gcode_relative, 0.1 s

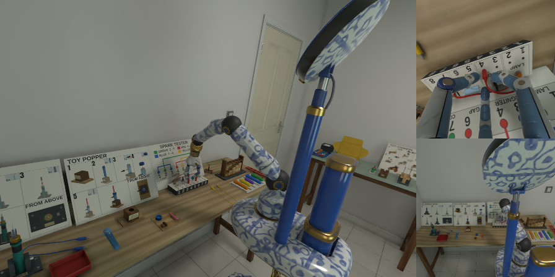R 589 50 83, 9 6 -99, 78 62 11, 25, tips 0 -21 147, 18 10 146, -18 9 146. Base. Camera -259 932 711, 61 -74 -29, -74 -66 13

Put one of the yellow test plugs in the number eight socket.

G91 G1 X0.0 Y0.0 Z8.1 A0.0 B0.0 C0.0 S22.6
